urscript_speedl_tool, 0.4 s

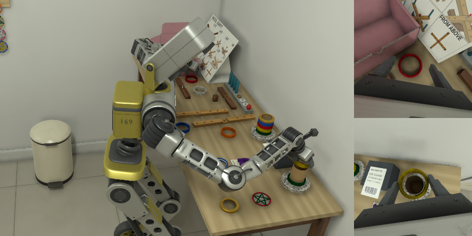R 599 1030 1320, 49 78 39, 61 0 -79, 75. L 181 1111 2171, 33 78 54, 85 0 -52, 90. Base. Camera 1947, 5 55 83, 100 -8 0

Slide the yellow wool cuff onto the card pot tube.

speedl(in_tool([-0.025, -0.001, 0.028, 0.00, 0.00, 0.00]), a=5) # right
rq_move(94) # right
speedl(in_tool([-0.024, -0.008, 0.045, 0.00, 0.00, 0.00]), a=5) # left
rq_move(47) # left
set_base([0.000, 0.000, 0.000])
